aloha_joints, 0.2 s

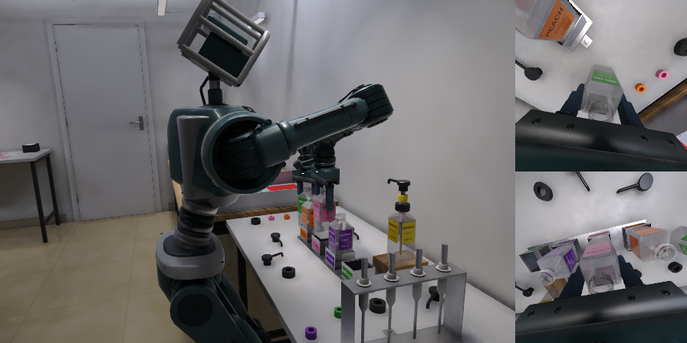R joints 108 3 -111 100 -75 68 -90, 367 51 163, 0 0 -100, 0 100 0, 55. L joints 102 62 -119 113 -93 71 -102, 408 291 108, 1 1 -100, -47 88 0, 55. Torso joints 395. Base. Camera -132 -1010 524, 25 94 -21, 96 -27 -4
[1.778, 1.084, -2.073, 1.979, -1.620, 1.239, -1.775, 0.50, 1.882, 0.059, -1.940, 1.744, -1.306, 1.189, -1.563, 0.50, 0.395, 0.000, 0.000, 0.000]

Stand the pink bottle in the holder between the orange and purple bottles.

[1.778, 1.084, -2.073, 1.979, -1.620, 1.238, -1.775, 0.41, 1.846, 0.048, -1.969, 1.736, -1.344, 1.159, -1.553, 0.41, 0.395, 0.000, 0.000, 0.000]
